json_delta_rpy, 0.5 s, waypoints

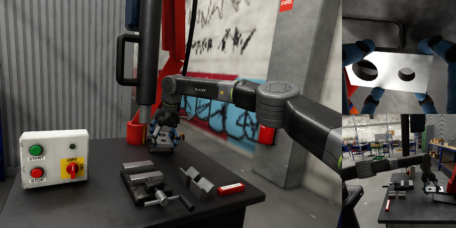R 742 47 872, 28 -2 -96, -49 85 -16, 85, tips 0 -54 146, 49 -4 146, -3 47 146, -48 3 146. Camera -36 416 1157, 87 -45 -19, -44 -89 8

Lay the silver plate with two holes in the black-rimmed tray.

{"arm": {"position": {"x": 48.3, "y": -14.2, "z": -5.6}, "rotation": {"roll": 0.8, "pitch": -5.8, "yaw": -2.0}, "grip": 0.47, "thumb": {"thumb_x": 0.0, "thumb_y": 17.0, "thumb_z": -2.8}, "index": {"index_x": -26.9, "index_y": 18.1, "index_z": -7.9}, "middle": {"middle_x": 19.0, "middle_y": -22.0, "middle_z": -6.0}, "ring": {"ring_x": 21.0, "ring_y": -18.0, "ring_z": -6.0}}}
